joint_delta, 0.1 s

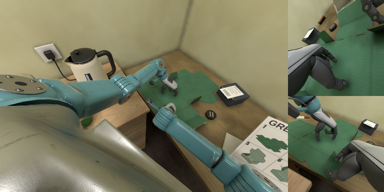R joints 48 -7 -86 80 5 -79 118, 411 164 57, 7 43 -90, 94 -33 -9, 17, tips 15 24 125, 15 69 125, 7 44 74. L joints 48 12 -13 40 54 -71 -79, 574 207 17, 2 0 -100, -36 93 0, 42, tips 17 -8 124, 15 -86 125, 6 -43 74. Torso joints 369. Base. Head 38 53. Camera 104 46 617, 47 37 -80, 62 -78 0

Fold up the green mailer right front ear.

R513453493397527556456501t500500500i501499500m500500500 L502495498475499509487498t502498500i501500501m500500500 B500500500 E500500
